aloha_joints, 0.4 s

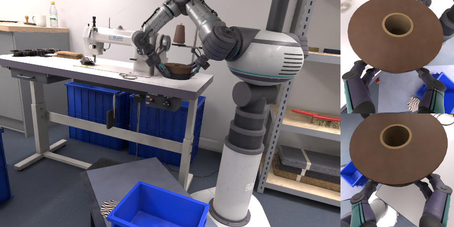R joints 68 8 105 111 -119 -67 107, 261 139 493, 10 67 -73, 99 -16 -1, 62, tips 0 -35 96, 8 46 94, -8 32 97. L joints 129 1 -43 109 60 -84 -83, 272 240 495, -4 -68 -73, -100 6 0, 62, tips 0 34 95, 8 -46 94, -8 -32 97. Torso joints 190. Camera -613 676 673, 83 -45 -34, -44 -89 9
[2.245, 0.025, -0.755, 1.895, 1.046, -1.462, -1.442, 0.75, 0.000, 0.034, 0.095, 0.008, -0.046, 0.094, -0.008, -0.032, 0.097, 1.181, 0.133, 1.834, 1.929, -2.081, -1.165, 1.869, 0.75, 0.000, -0.035, 0.096, 0.008, 0.046, 0.094, -0.008, 0.032, 0.097, 0.190]

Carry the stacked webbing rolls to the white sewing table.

[2.167, -0.061, -0.613, 1.673, 1.155, -1.472, -1.207, 0.57, 0.000, 0.025, 0.096, 0.008, -0.029, 0.097, -0.008, -0.028, 0.097, 1.180, 0.243, 1.904, 1.758, -1.900, -1.094, 1.557, 0.57, 0.000, -0.028, 0.097, 0.008, 0.030, 0.097, -0.008, 0.029, 0.097, 0.189]
